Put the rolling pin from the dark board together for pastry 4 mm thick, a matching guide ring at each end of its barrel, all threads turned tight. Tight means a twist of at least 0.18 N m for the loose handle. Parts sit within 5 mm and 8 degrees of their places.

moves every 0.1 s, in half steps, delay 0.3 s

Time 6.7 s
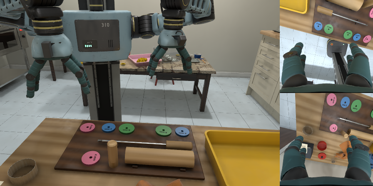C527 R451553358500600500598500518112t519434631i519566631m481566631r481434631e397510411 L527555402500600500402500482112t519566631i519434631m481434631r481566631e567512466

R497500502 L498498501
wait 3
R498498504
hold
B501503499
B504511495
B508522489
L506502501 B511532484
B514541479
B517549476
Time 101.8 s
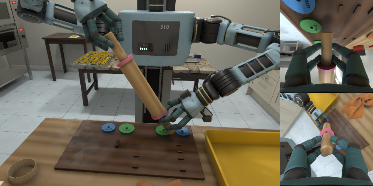C527 R481529386554584496450528418021t519481631i519518631m481518631r481482631e402510440 L524594382425565506493500400020t519519631i519483631m481482631r481519630e629538417

R499500503428388508500
R499498503427388506500
R501498504430388506500
R501498502430388506500e502510492
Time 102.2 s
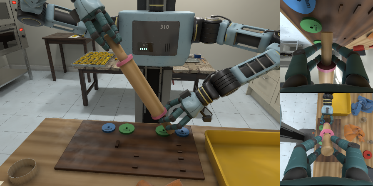C527 R481529386554584496505492400020t519481631i519518631m481518631r481482631e402512439 L524593382425565506493500400020t519519631i519483631m481482631r481519630e629538417

R501498502430390506500
R501498502430390506500
R501498504428390508500
R501500504432394507500
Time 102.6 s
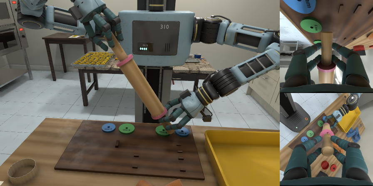C527 R481529386554584496569453445020t519481631i519518631m481518631r481482631e402515437 L524594382425565506493500400020t519519631i519483631m481482631r481519630e629538417

R501500504452426504500
R501500502475462502500
hold
hold
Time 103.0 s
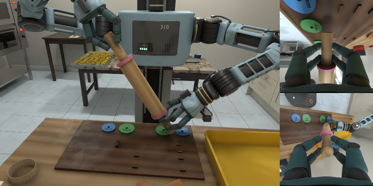C527 R481529386554584495584447511020t519481631i519518631m481518631r481482631e402517436 L524593382425565506493500400020t519519631i519483631m481482631r481519630e629538417

hold
R499498503500500500500t500506500i500495500m500495500r500505500
hold
Rt500506500i500495500m500495500r500505500
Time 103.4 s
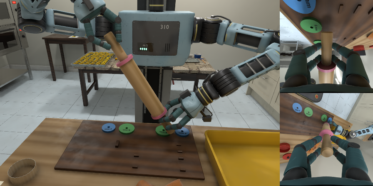C527 R481529386554584495581450530020t519481631i519518631m481518631r481482631e402518435 L524593382425565506493500400020t519519631i519483631m481482631r481519630e629538417

Rt500506500i500495500m500495500r500505500
Rt500506500i500495500m500495500r500505500
Rt500506500i500495500m500495500r500505500
Rt500503500i500495500m500500499r500505500
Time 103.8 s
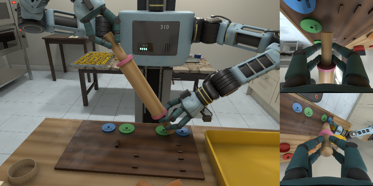C527 R481529386554584495581450530007t519489631i519513631m481513631r481487631e402518436 L524594382425565506492500400020t519519631i519483631m481482631r481519630e629538417

Rt500500499i500495500m500501500r500500499
Rt500507497i500492496m500490496r500509496
Rt500518490i500475485m500472485r500526485
Rt500527482i500463471m500461471r500539471
Rt499528480i500461466m500461468r500538467
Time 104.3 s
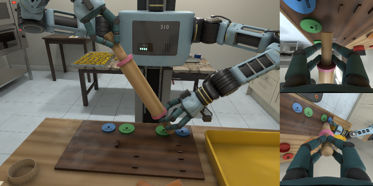C527 R481529386554584495581450530000t519493632i519509632m481512631r481491632e402518436 L524593382425565506492500400020t519519631i519483631m481482631r481519630e629538417

R502498503504506499500m500463468
R502498503525538498500e501488504 L501498502
R501498502548576496500
R501498502564602495500
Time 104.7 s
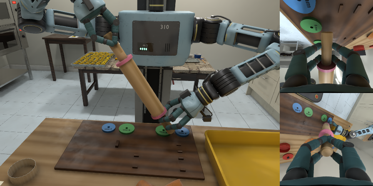C527 R481529386554584495581450530000t519497629i519506630m481505629r481495630e402518435 L524593382425566506492500400020t519519631i519483631m481482631r481519630e629537417

R501498502568606493500
R501498502549576494500
hold
R499498503
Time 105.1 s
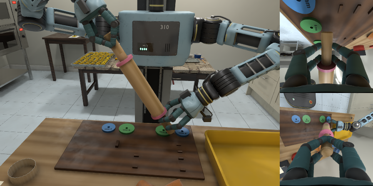C527 R482529386554584495583446488000t519497629i519506630m481505629r481495629e402516436 L524594382425565506492500400020t519519631i519483631m481482631r481519630e629538417

hold
hold
R499498503525538498500e501488504
R499498503550578495500
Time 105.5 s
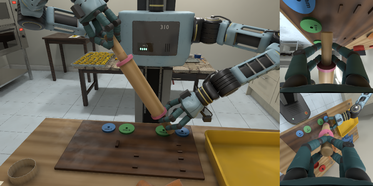C527 R482529385554584495572451451000t519497629i519506630m481505629r481495629e402515437 L524594382425565506492500400020t519519631i519483631m481482631r481519630e629538417

R501498504568606493500
R501498504569606495500
R499498503548576496500
R501498502525540498500
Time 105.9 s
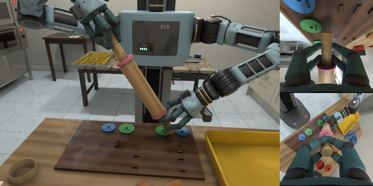C527 R482529385554584495554461425000t519497629i519506630m481505629r481495629e402513438 L524593382425565506492500400020t519519631i519483631m481482631r481519630e629538417

hold
R499498503
hold
R499498503504506499500
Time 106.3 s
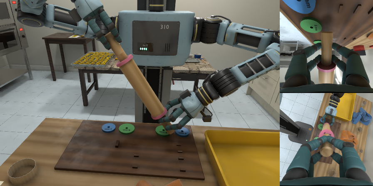C527 R482529385554584495517484403000t519497629i519506630m481505629r481495629e402512438 L524594382425565506492500400020t519519631i519483631m481482631r481519630e629538417

R499498503525538498500
R501498504548576496500e502486506
R501498504566602494500
R501498504568606493500
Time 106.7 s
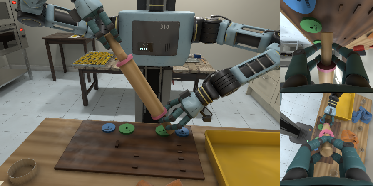C527 R482529385554584495513486402000t519497629i519506630m481505629r481495629e402512438 L524594382425565506492500400020t519519631i519483631m481483631r481519630e629538417

R499498503547576495500r500537468
R499498503525540498500
hold
hold
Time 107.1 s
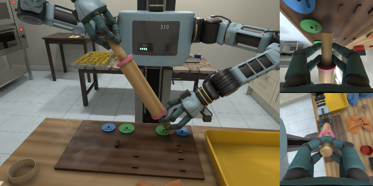C527 R482529386554584496459522411000t519497629i519506630m481505629r481496629e402510440 L524594382425565506492500400020t519519631i519483631m481483631r481519630e629538417

hold
Ri500462468m500463469r500536469
Rt499518488i500471478m500472479r500527479
Rt499501498i500492494m500493495r500506495
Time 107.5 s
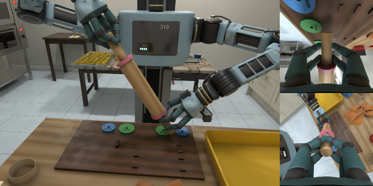C527 R482529386554584495450528418000t519497629i519506630m481505629r481496629e402510440 L524593382425565506492500400020t519519631i519483631m481483631r481519630e628538417

Rt499488501i500509500m500510501r500489501
Rt499487502i500512501m500512502r500487502
Rt499488502i500513502m500511502r500487502
Rt499492501i500507501r500490501
R501500502t500498501i500502501r500496501
R501500502496494501500t500501500r500500501
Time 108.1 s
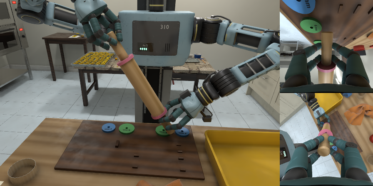C527 R482529386554584495450528418012t519485631i519514630m481514630r481487630e402510440 L524594382425565506492500400020t519519631i519483631m481483631r481519630e629538417

R501500502475462502500r500502500e502500496
R499498503452424504500
R501498504434398506500
R499498503428388508500
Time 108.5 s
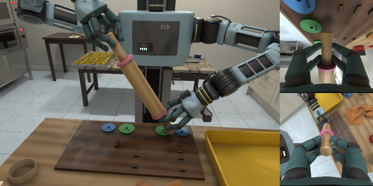C527 R482529385554584495452526416020t518482631i519518631m481518631r481481631e402510440 L524594382425565506492500400020t519519631i519483631m481482631r481519630e629538417

R501500502425384507500e501514490
R501500502425384507500
R502500503425384507500
R501498504425384507500e502512492
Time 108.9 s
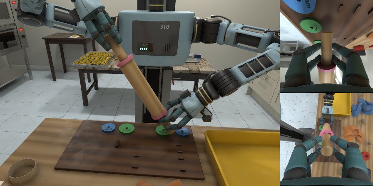C527 R482529385554584495517484403019t518482631i519518631m481518631r481482631e402512438 L524594382425565506493500400020t519519631i519483631m481482631r481519630e629538417

R499498503425384507500
R499498503425384507500
R501498502425384507500
R501500502425384507500e504512488
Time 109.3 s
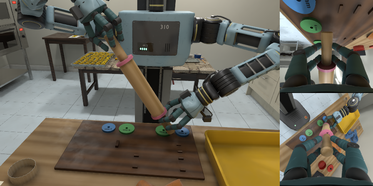C527 R482529386554584495568453443019t518482631i519518631m481518631r481482631e402514437 L524594382425565506493500400020t519519631i519483631m481482631r481519630e629538417

R502500503426384509500
R501500504425384507500
R501500504425384507500e503512491
R498502501428390508500
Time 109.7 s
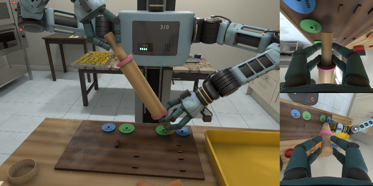C527 R482529385554584496580450533019t518482631i519518631m481518631r481482631e403517435 L524594382425565506493500400020t519519631i519483631m481482631r481519630e629538417

R489512498445416501500 L503500498499500496500
R478526493465446495500 L506502491498500487500
R466544485479468490500 L511506481497500478500
R457560479485478488500 L514508474497500471500
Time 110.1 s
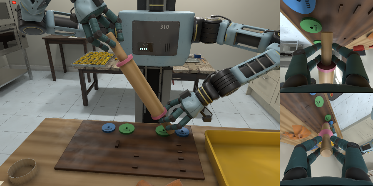C527 R482529385554584495545476586019t518482631i519518631m481518631r481482631e403519434 L524594382425566506493500400020t519519631i519483631m481482631r481519630e629538417

R450576473488482489500 L516510467497500466500
R448588470488482489500 L519512463497500463500
R449600467488484489500e483536528 L522510461498498461500
R452608468486486490500e488530525 L522510461498498461500
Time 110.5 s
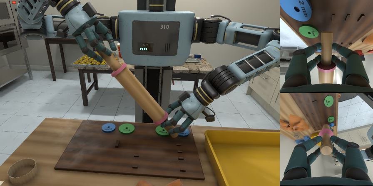C527 R475539381561579497522487597019t518482631i519518631m481518631r481482631e399527439 L526596377437578505492500400020t519519631i519483631m481482631r481519630e624533413

R457614469486488493500 L521512464496500459500
R461618471486490497500 L520512465496500462500
R467618472487492499500 L516512467496500462500
R473616475489494502500 L516512470495498465500
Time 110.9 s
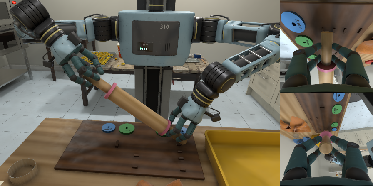C527 R467555376566575497513492599019t518482631i519518631m481518631r481482631e397531443 L530599371456590504493500400020t519519631i519483631m481482631r481519630e619530408

R481610479493496504500 L512510475497500466500
R486604483496500508500 L511510481496500469500
R492596488498500511500e511518481 L507510486497500471500
R496586493500500514500 L504510492497500473500
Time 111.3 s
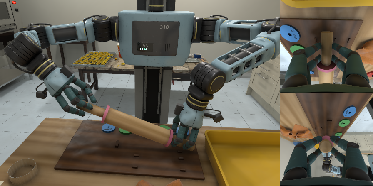C527 R461579370567574496508499600019t518482631i519517631m481518631r481482631e397538444 L534602364482598502493500400020t519519631i519483631m481482631r481519630e607525401

R496574498500500517500 L501508497497500478500
R497564499501502519500 L500508500498500479500
R498552501501502519500 L498504501499500484500
R501544502501500519500 L499504503498500487500t500472486m499543469
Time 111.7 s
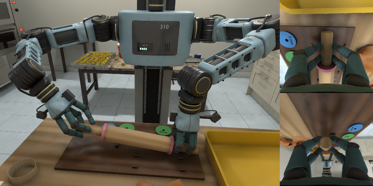C527 R459593368562578496507499600019t518482631i519517631m481518631r481482631e398541442 L535604362498600500493500400020t519519631i519483631m481482631r481519630e600524398

R503534501501500519500 L499502503499500491500
R503524501501500519500 L499502503498500494500
R504514502501500516500i500499499m500499500
R504508502501500512500t501501500 L501498502500500500500
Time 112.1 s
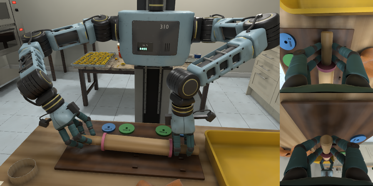C527 R459603368553584496508500600020t518482631i519518632m481518631r481482631e400543440 L535606362510599499493500400020t519519630i519483631m481482631r481519630e593523396

Rr500501500
Ri500498499
Rt500502499i500497499m500498500
Rr500502500
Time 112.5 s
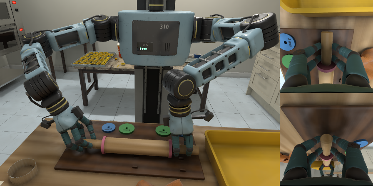C527 R459606368546589497508500600021t519481632i519519631m481519631r481482631e401543438 L535606362514599499493500400020t519519630i519483631m481482631r481519630e590523396

hold
Ri500497499m500497500
Ri500496499
Rt499502499r500503499
hold
Rt499496499i500503499m500503499r500496499
Rt500493499i500505499m500505499r500494499 L501500502498500501500
R502500503498500504500t500493500i500506499m500506499r500493500
R502498503491502511500t500496501i500504500r500496500 L502500503500500500500
R505498504482506520500 L502502503
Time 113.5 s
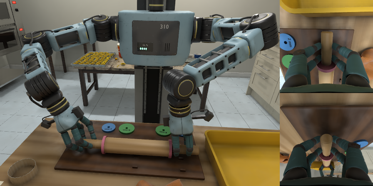C527 R459606368546589497508500600026t518478630i519521631m481521631r481479631e401543438 L535606362514599499493500400020t519519630i519483631m481482631r481519630e590523396

R508498504474508525500m500501500
R509498506470508527500
R509496506470506527500
R508498504470506527500
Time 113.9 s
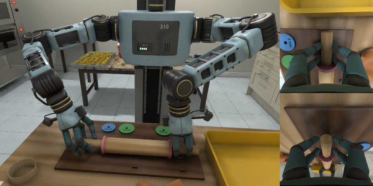C527 R459606368537592488510509599034t518474631i519524630m481525631r481475631e400542439 L535606362515599499493500400020t519519630i519483631m481482631r481519630e590523396

R508498504472508526500
R508500504472508526500
R508498504470508527500
R508498504470508527500e507504488
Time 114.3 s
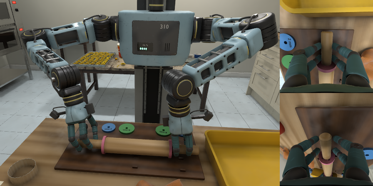C527 R460606368523593472511527596034t518474631i519524631m481525631r481475631e399541441 L535606362515599499493500400020t519519630i519483631m481483631r481519630e590523396

R509498503470508527500 Le492498498
R509498503472506526500
R507498503479504519500
hold
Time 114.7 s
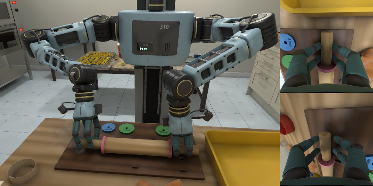C527 R460606368504588453509547588034t518474631i519524631m481525631r481475631e399542440 L535606362515599499493500400020t519519630i519483631m481483631r481519630e590523396

hold
hold
hold
R502498503
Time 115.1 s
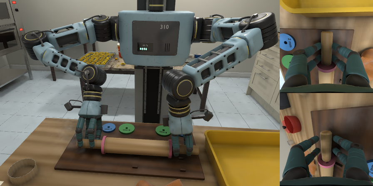C527 R461606368496583445507555583034t518474631i519524631m481525631r481475631e400544439 L535606362515599499493500400020t519519630i519483631m481483631r481519630e590523396

R502496503
hold
R501496502
hold
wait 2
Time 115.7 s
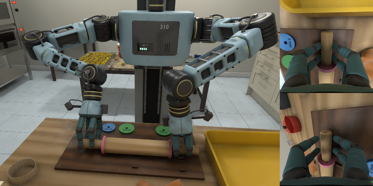C527 R461606368496583445507555583034t518474631i519524631m481525631r481475631e400544439 L535606362515599499493500400020t519519630i519483631m481482631r481519630e590523396

Rt500505500i500496501m500496501r500504501
hold
Rt500505500i500496500m500496500r500505500
Rt500505500i500495500m500494500r500506500
Rt500501500i500499500m500494500r500506500
Rt500506498i500491497m500491497r500509497
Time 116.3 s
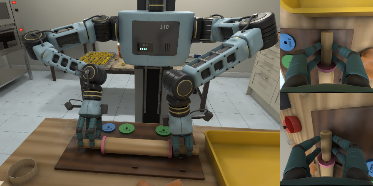C527 R461606368496583445507555583026t518479631i519521631m481521631r481479631e400543439 L535606362515599499493500400020t519519630i519483631m481482631r481519630e590523396

Rt500518492i500473487m500474487r500527487
Rt500529485i500459475m500460474r500541474
R501498502507500500500t501531483i500456470m500456470r500544469
R502498499522500500500t501529484r500543470
R501498497532500498500
R501498497539500498500
R501498497541500496500t500528485
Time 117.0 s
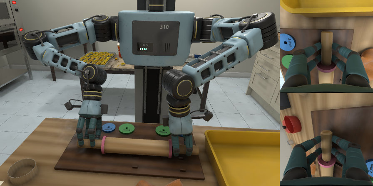C527 R461606369496584446507554584021t518482630i519519631m481519631r481482631e400543439 L535606362515599499493500400020t519519630i519483631m481482631r481519630e590523396

R501498497543500495500
R499498496543500495500
R501498497543500495500
R502500496542500498500
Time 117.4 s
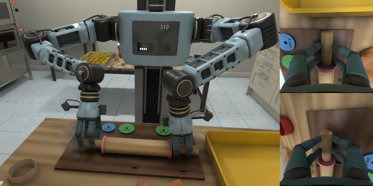C527 R461606368497595468507532594020t519483630i519519631m481519631r481482631e404542432 L535606362515599499493500400020t519519630i519483631m481483631r481519630e590523396

R502500496542500498500
R501500497542500498500
R501502497541500496500t500527486i500455469m500456469r500541472
R501502497541500496500
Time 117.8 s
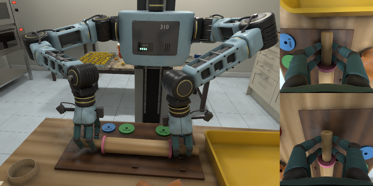C527 R461606368500599489508511599020t519483629i519520631m481519631r481483630e407541427 L535606362515599499493500400020t518519630i519483631m481483631r481519630e590523396

R501502497541500496500
R502502499535500498500
R502502499522500500500
R501500502
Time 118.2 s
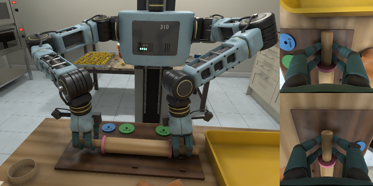C527 R461606367502599514508486599020t519483629i519520631m481520631r481483630e414542421 L535606362515599499493500400020t518519630i519483631m481483631r481519630e590523396

Re509494492 L501500502i499540472m499542470r499456468
hold
Rt500526487i500454467m500455468r500540473
hold
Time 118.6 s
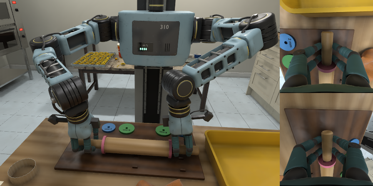C527 R461606367502596529508471595020t519484629i519520631m481520631r481484630e420543416 L535606362515599500493501400020t518520630i519483630m481483630r481519631e590523396

hold
Rt500514495i500473488m500474488r500523490 L501502502497498499500t500484495i499523490m499524489r499474488
Rt501500500i500501500m500501500r500501500 Lt500501500i500500501m500501500r500501500
Rt500498500i500502500m500502500r500498500 Lt500502500i500498500m500498500r500502500
Rt500496500i500503500m500503500r500496500 Lt500503500i500496500m500496500r500503500
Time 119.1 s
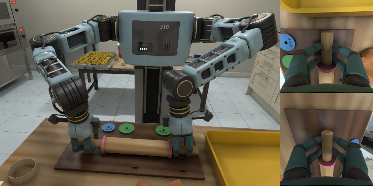C527 R461606367502596529508471596020t519484629i519520631m481520631r481483630e420542416 L535606362515599500493501400020t518520630i519483630m481483630r481519631e589523396

R501498502t500492500i500506499m500506499r500492500 Lt500508500i500489500m500489500r500508500
Rt500490501m500506499r500490500 Lt500509500i500488500m500489500r500509500
Rt500494502i500503500m500504500r500493501 Lt500505500i500492500m500492500r500506500
Ri500501500m500501500
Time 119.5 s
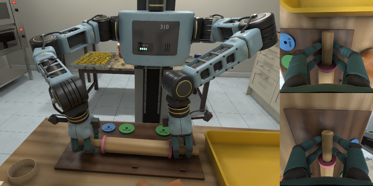C527 R461606367502596529508471595026t519481629i519524632m481523632r481481630e420542416 L535606362515599499493500400027t518523631i519481631m481480631r481522631e589523396

R501490502 L503490501
R502478499 L504476502
R502456499497500499500t500499500 L505454504
R501434502494500499500 L507434510498502501500
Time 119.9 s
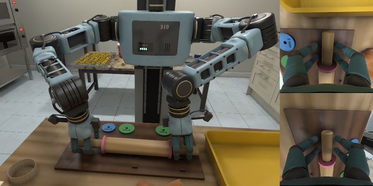C527 R461606367502596530507470595040t519472631i519528631m481529631r481472631e420542416 L535607362515599499493500400044t518531631i519471631m481470631r481530631e589523396

R502422513487500502500 L506416523496502508500e533452516
R502420528475500502500 L504404538492502513500
R504424541466500503500 L505404550490502517500
R504426548462500504500 L502412554489502519500
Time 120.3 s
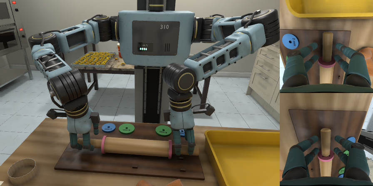C527 R461598367503596527507473596040t519472631i519528631m481528631r481472631e417539417 L535598363514599498493499400044t518531631i519470631m481470631r481530631e593518397

R505432547463500503500 L501428545491502516500
R505442543468500502500 L501448533493502512500
R503454534474500501500 L501468519497500507500
R502466525481500501500
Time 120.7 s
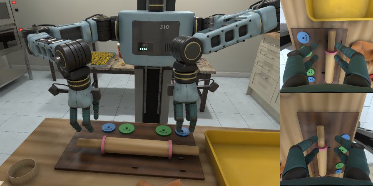C527 R461585373500600507508493599040t519472631i519528631m481528631r481472631e408534426 L536582370504600491492491401044t518530631i519470631m481470631r481530631e604509403

R501478516488500501500 L501494504
hold
hold
hold
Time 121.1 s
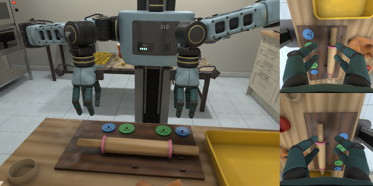C527 R462577378500600491508509599040t519472631i519528631m481528631r481472631e403532432 L535577373500599489492489401044t518530631i519470631m481470631r481530631e606508405

hold
hold
hold
L503500501
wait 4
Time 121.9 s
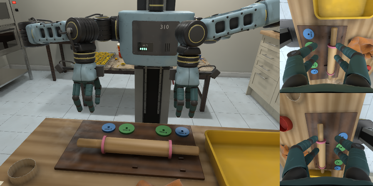C527 R462576379500600490508510599040t519472631i519528631m481528631r481472631e403532432 L535577373500599489492489401044t518530631i519470631m481470631r481530631e606508405

hold
hold
hold
hold
